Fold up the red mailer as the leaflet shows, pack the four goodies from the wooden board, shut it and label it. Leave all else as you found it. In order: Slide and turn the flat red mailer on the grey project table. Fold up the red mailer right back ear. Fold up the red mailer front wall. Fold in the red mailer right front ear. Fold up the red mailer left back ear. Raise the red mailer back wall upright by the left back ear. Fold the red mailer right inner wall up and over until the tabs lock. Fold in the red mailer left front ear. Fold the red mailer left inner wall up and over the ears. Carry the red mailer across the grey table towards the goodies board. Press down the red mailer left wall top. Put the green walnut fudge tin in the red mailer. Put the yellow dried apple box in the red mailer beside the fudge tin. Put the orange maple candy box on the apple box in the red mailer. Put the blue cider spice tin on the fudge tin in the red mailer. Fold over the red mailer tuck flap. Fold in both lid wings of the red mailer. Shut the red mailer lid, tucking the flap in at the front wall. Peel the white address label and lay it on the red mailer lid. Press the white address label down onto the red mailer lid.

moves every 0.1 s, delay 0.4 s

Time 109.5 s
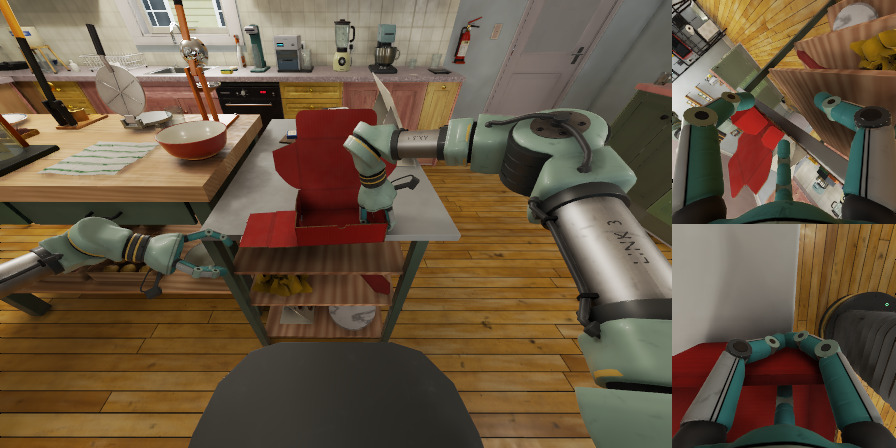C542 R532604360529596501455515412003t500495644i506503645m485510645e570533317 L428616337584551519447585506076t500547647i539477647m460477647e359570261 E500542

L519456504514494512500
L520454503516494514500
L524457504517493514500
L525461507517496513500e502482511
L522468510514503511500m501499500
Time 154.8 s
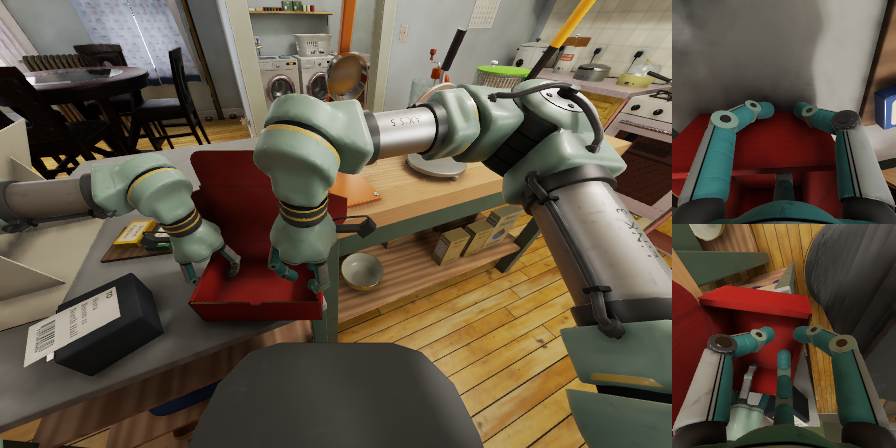C542 R483582305488599511464506407026t500479646i518511647m482511647e558525316 L434606324505600505450498586027t500521647i519489647m482489647e371539284 E500542

R469494489512484512500
R470495490512484512500
R470496492512485512500
R470498494512485511500
R470500497512485511500
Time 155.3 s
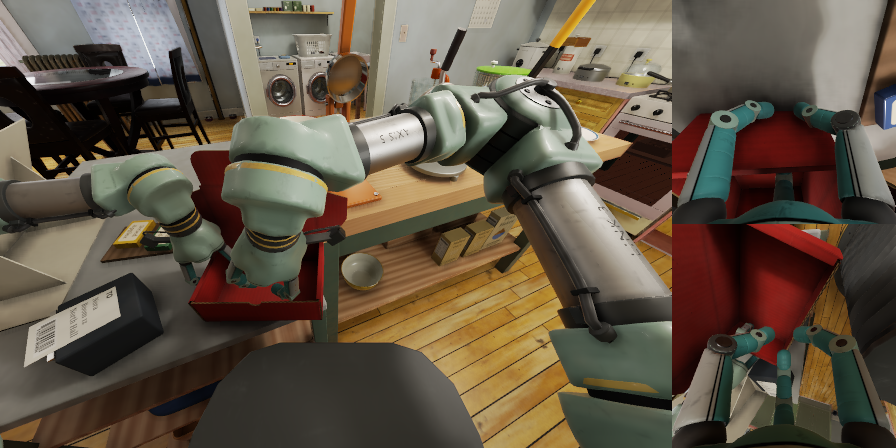C542 R468579300468592523486520403026t500479646i518511647m482511647e550524316 L434606324505600505450498586027t500521647i519489647m482489647e371539284 E500542

R470501500512484511500
R471502501512484512500
R471503503512484512500
R471504503512484512500
R471504503512484511500
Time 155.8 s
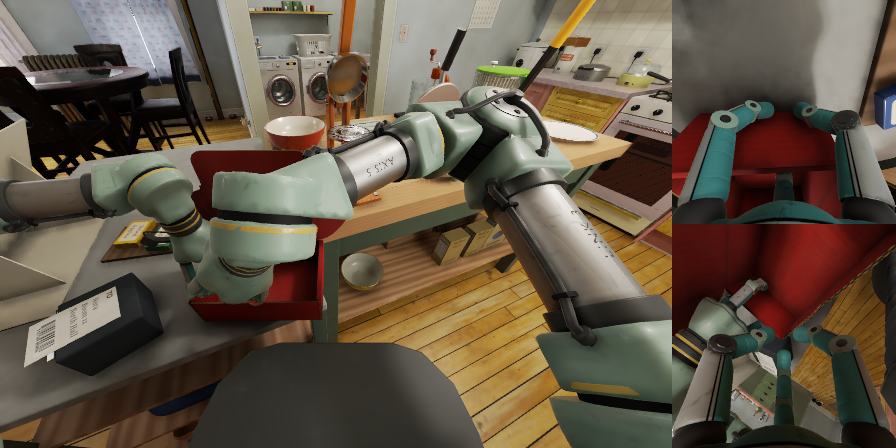C542 R453578299447579529504537407026t500479646i518511647m482511647e545528317 L434606324505600505450498586027t500521647i519489647m482489647e372539284 E500542

R473504503511485511500
R476503503510487510500
R484502502507492507500
hold
hold
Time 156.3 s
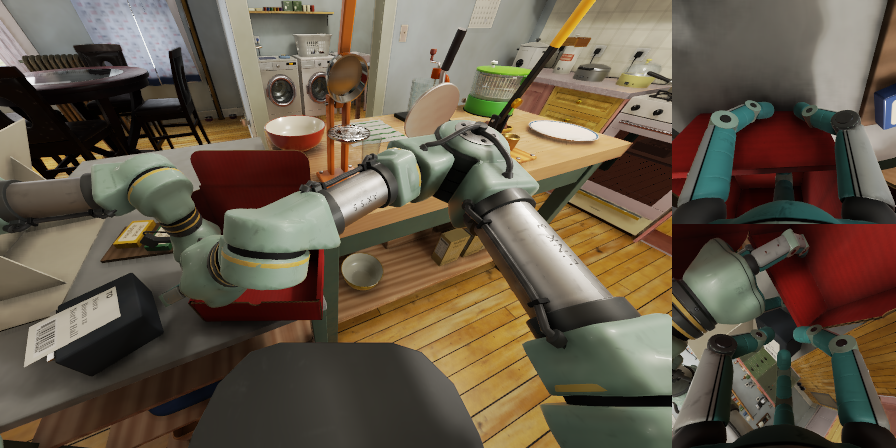C542 R439579300427563526518555418026t500479646i518511647m482511647e543539319 L434606324505600505450498586027t500521647i519489647m482489647e372539284 E500542

hold
hold
R501499499
hold
R502498498
hold
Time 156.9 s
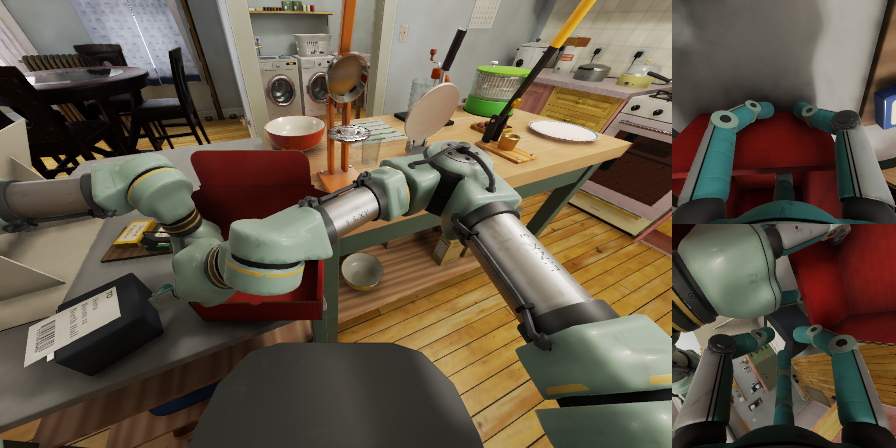C542 R435580301422557525520561423026t500479646i518511647m482511647e542544320 L434606324505600505450498586027t500521647i519489647m482489647e372539284 E500542

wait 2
R500500499 Lt500497500i498501500m503502500
R499502499 L502499499t500494500i496503500m505503500
R499504499e499501500
R499504499e498504500 Lt500494500i496503500m505503500
R499504500e499503500 Lt500494500i495502500m505503500
R499504500 Lt500494499i495502500m501501499
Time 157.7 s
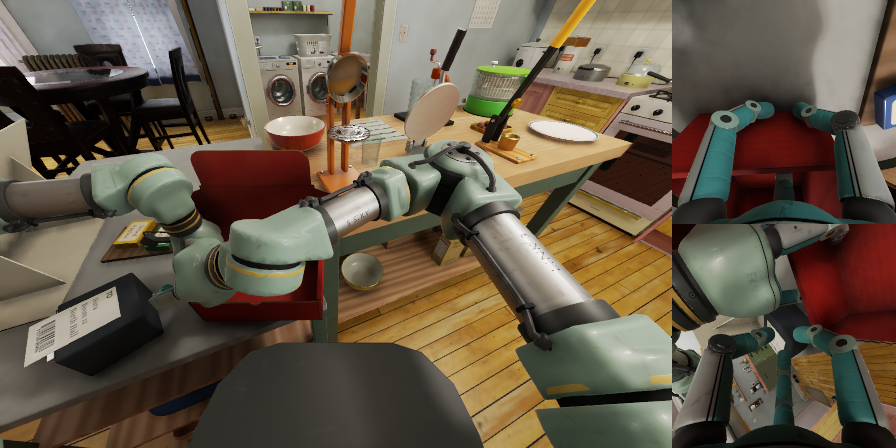C542 R435580301422557525520561423026t500479646i518511647m482511647e542544320 L434606324505600505450498586022t500519647i517490647m484491647e372539284 E500542

R499504500 Lt500493499i495503500
R499504499 Lt500493499i500500499
R499504499 Lt500493499
R500505499 Lt500497499i498501499m503502499
R501505499 Lt500494496i491505497m509506496
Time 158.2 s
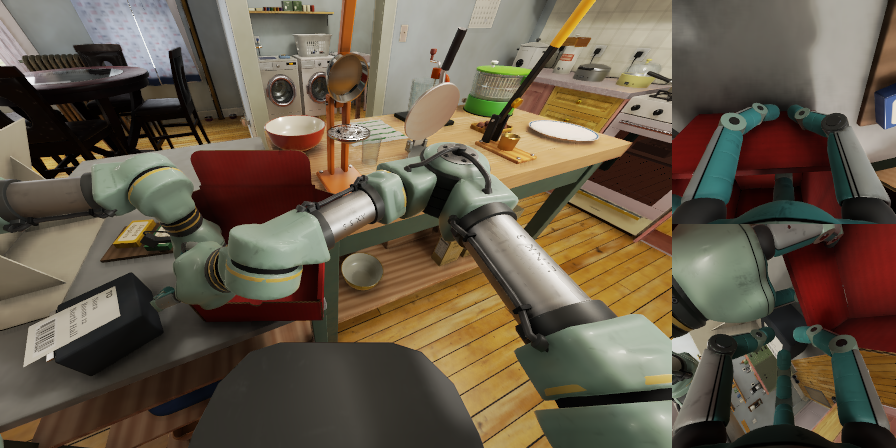C542 R434582301422557525520561423026t500479646i518511647m482511647e541544320 L434605324505600505450498586012t500512647i512493647m486491647e372539284 E500542

R501506499 Lt500489493i485508492m515510491
R502506499 Lt500487492i484509490m518512489
R502507499
R502508499i504503502 Li487506492
R501508499i506505503
